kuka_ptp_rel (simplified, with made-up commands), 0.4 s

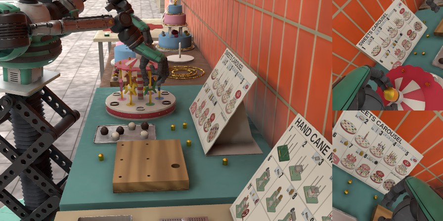R joints 113 54 -103 104 74 -60 45, 570 -175 190, 0 0 -100, 98 19 0, 21, tips 13 20 124, 21 55 126, 7 57 125, -10 40 66, -22 39 59. L joints 144 59 -123 133 80 -65 67, 428 144 225, -3 0 -100, -99 14 3, 31, tips 16 -24 124, 24 -70 125, 6 -70 125, -10 -41 66, -21 -39 59. Torso joints 256. Base. Camera 858 -1389 573, -19 91 -37, 98 20 -1

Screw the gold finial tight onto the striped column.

R: PTP_REL {A1 -0.01, A2 -0.23, A3 -0.01, A4 -0.12, A5 -0.03, A6 -0.06, A7 0.10}
R: GRIP(20.9)
L: PTP_REL {A1 -1.04, A2 -18.18, A3 1.60, A4 -7.34, A5 8.52, A6 -20.78, A7 43.03}
L: GRIP(30.9)
